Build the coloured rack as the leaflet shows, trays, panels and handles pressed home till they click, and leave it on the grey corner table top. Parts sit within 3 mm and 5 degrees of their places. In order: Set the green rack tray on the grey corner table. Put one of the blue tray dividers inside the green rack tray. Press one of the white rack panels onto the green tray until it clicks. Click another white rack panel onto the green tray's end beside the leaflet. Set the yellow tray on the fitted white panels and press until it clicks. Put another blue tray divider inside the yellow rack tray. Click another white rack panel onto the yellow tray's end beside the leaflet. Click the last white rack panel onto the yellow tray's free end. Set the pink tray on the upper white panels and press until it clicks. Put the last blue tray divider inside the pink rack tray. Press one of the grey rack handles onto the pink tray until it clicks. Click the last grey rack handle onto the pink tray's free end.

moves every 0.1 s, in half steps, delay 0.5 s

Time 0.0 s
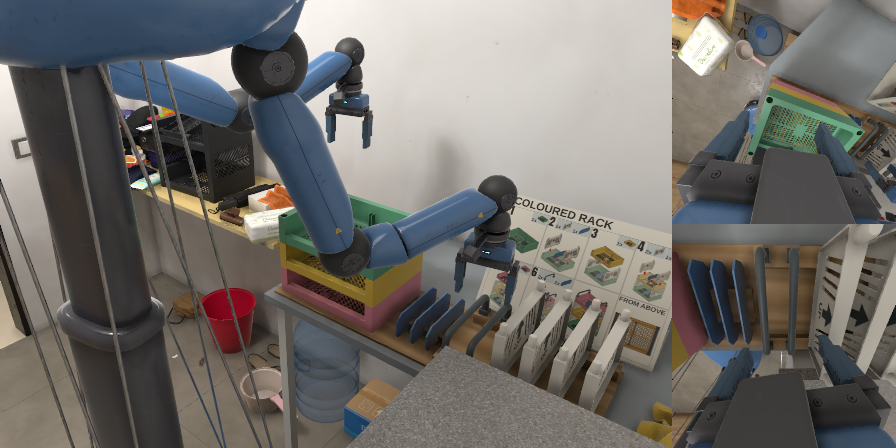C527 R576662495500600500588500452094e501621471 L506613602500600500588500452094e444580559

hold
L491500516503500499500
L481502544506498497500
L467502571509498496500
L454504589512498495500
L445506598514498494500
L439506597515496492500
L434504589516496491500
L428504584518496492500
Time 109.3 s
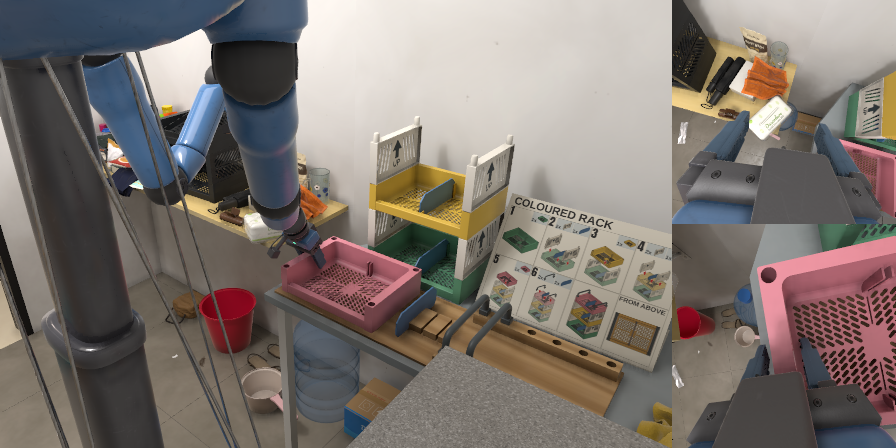C527 R483695586529588537577501436046e468602495 L446614631535577554584500446094e401616539

R500498500500500500460
hold
R501500498500500500465
hold
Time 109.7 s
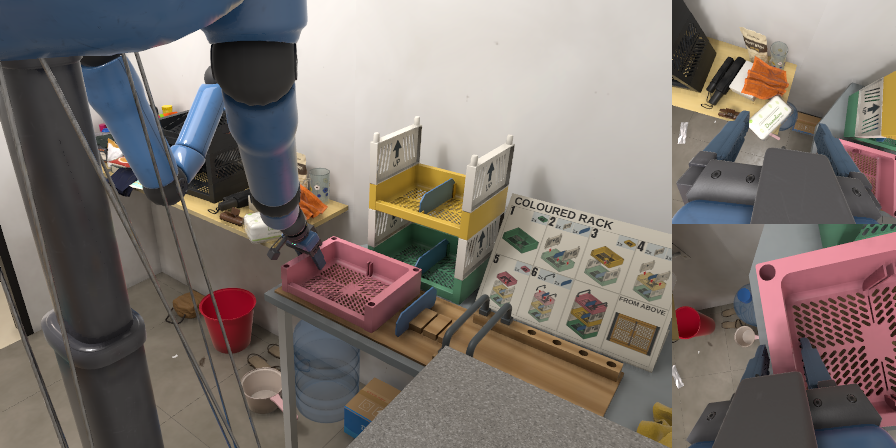C527 R483695585529588537577501436046e468602495 L446614631535576554584500446094e401616539

R500500500
hold
hold
hold
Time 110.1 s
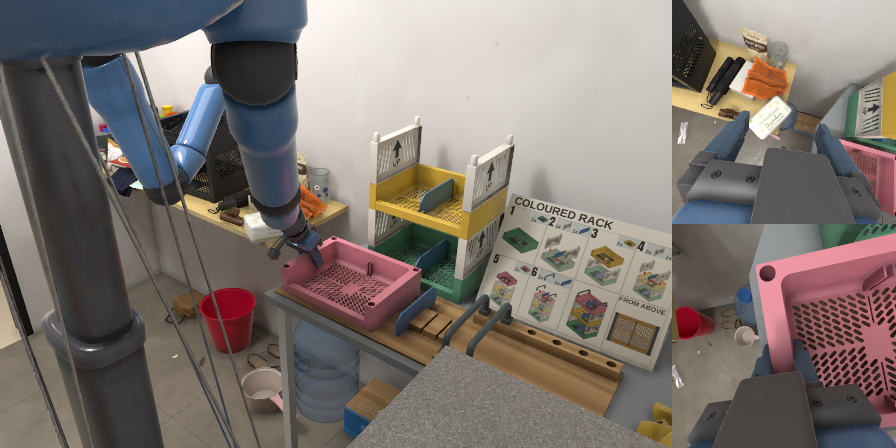C527 R483695585529588537577501436027e468602495 L446614631535576554584500446094e401616539

hold
R500474500
R500442500
R501414498
R501396498
R500390500
R499390502
R501392502
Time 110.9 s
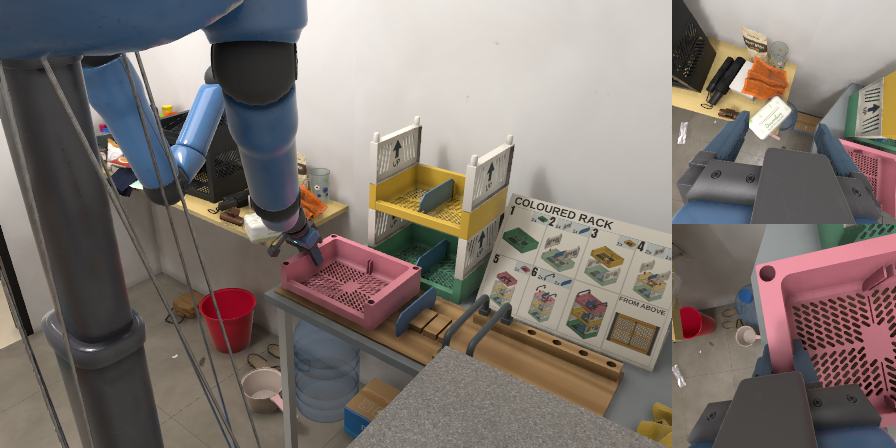C527 R483689585529589537577502436027e469606490 L446614631535577554584500446094e401616539

R501392502
R502392501
R500392500
R500392500
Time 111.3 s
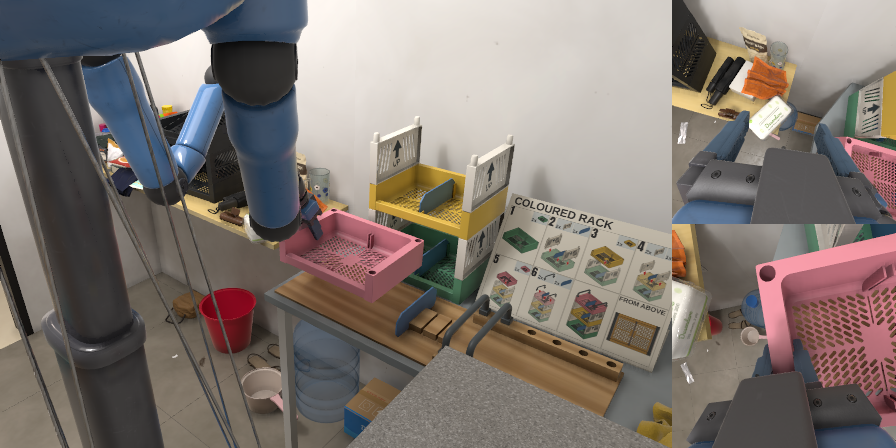C527 R483666585529588537577502436027e469610484 L446614631535576554584500446094e401616539

R499390502
R501390502
R501390502
R501390502
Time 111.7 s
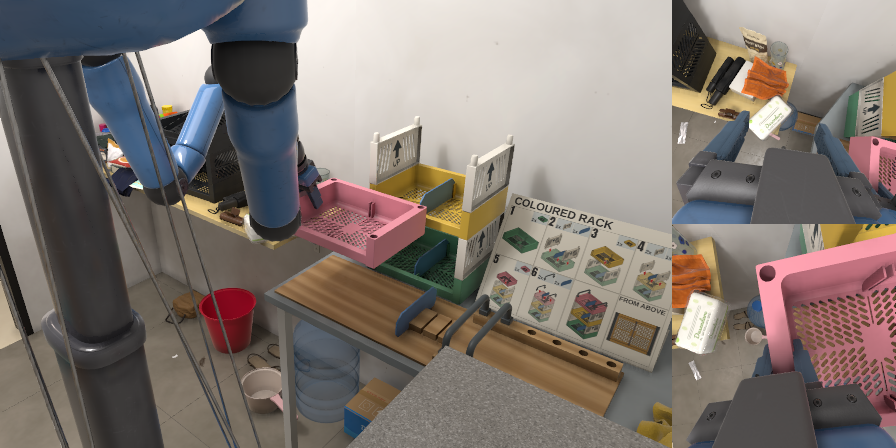C527 R483643585529588537577502436027e469609485 L446614631535577554584500446094e401616539

R503392505
R510394517
R518400532
R531416551
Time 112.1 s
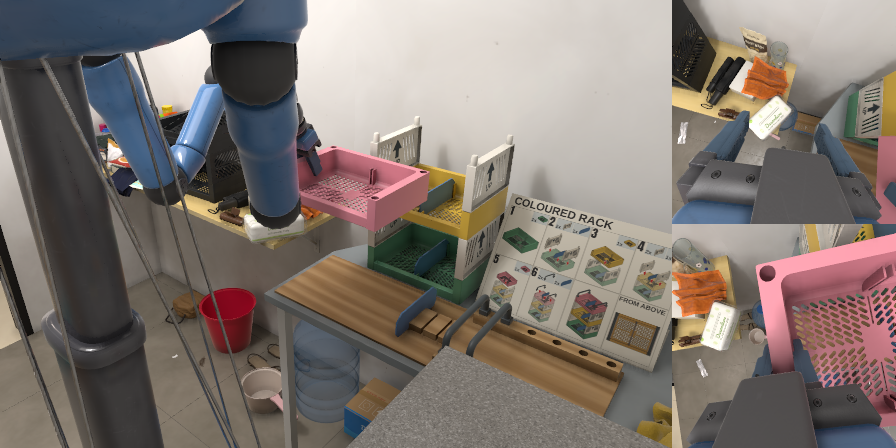C527 R483620585529588537577502436027e469604492 L446614631535576554584500446094e401616539

R545434567499500498500
R557454575
R568470574
R579482567
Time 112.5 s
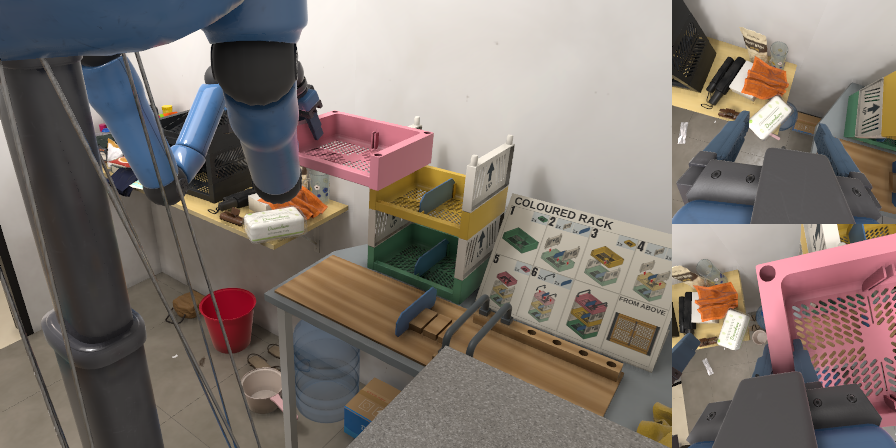C527 R485597589529588537577502436027e469594504 L446614631535576554584500446094e401616539

R585488558
R592492548
R598492537
R603496524
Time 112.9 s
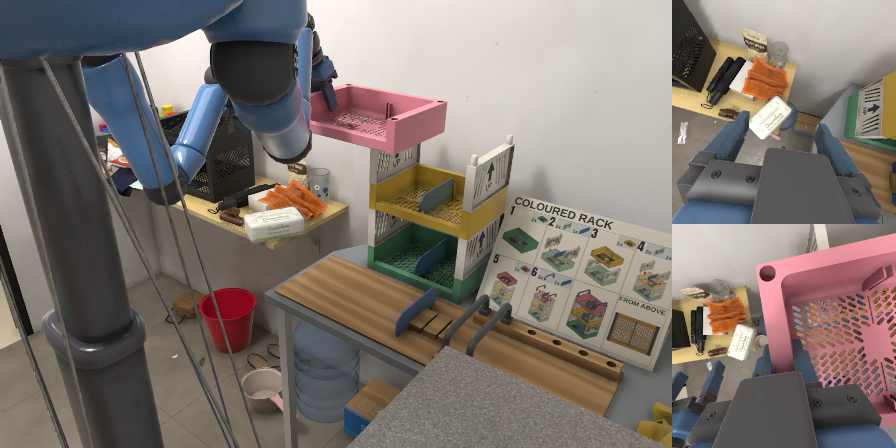C527 R497586605529589536577501437027e476578516 L446614631535576554584500446094e401616539

R604500514501502498500
R601512502
R591522495
R562534493
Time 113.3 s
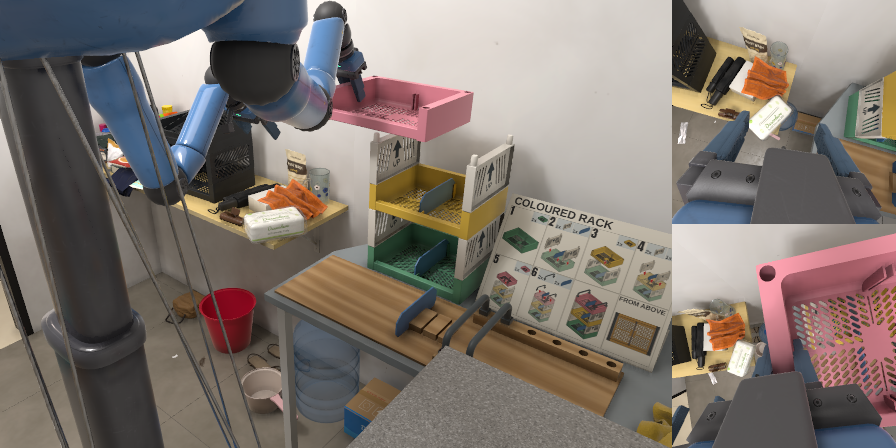C527 R517585616528589537577501437027e486564522 L446614631535576554584500446094e401616539

R531536494
R511524497
hold
hold
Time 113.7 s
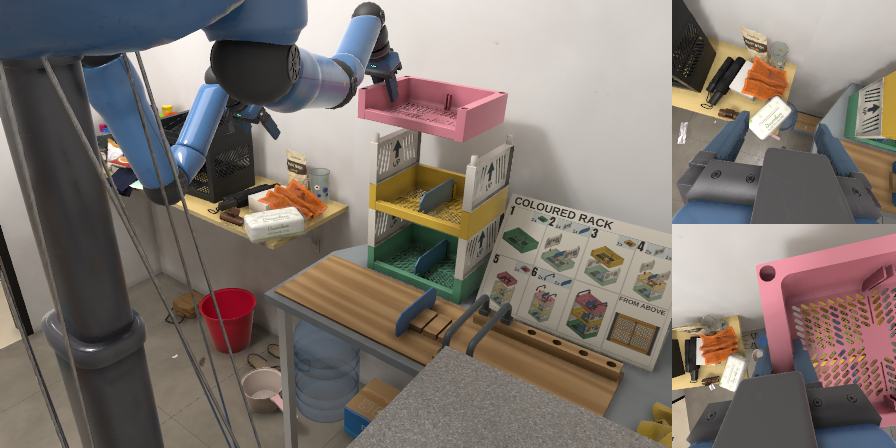C527 R539587618528589537577502436027e498555522 L446614631535577554584500446094e401616539

hold
hold
hold
R499510498497500495500
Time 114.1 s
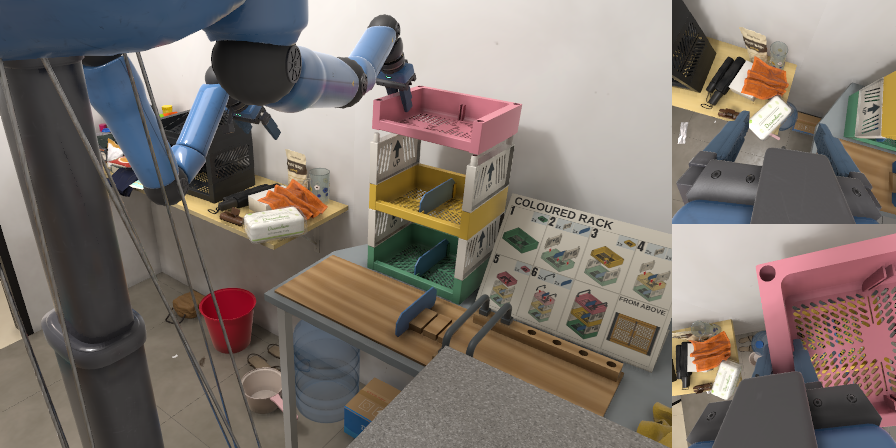C527 R543593617529588537577502436027e500555521 L446614631535577554584500446094e401616539

R498522499
R496526499
R498524499
R501524498
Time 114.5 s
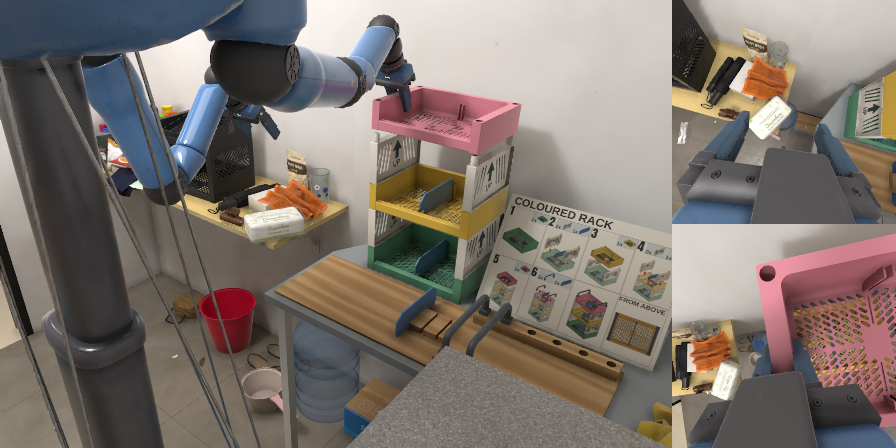C527 R543593617529588537577502436027e500556521 L446614631535577554584500446094e401616539

R501520498
R501510498497500497500
R499502498499500498500
hold
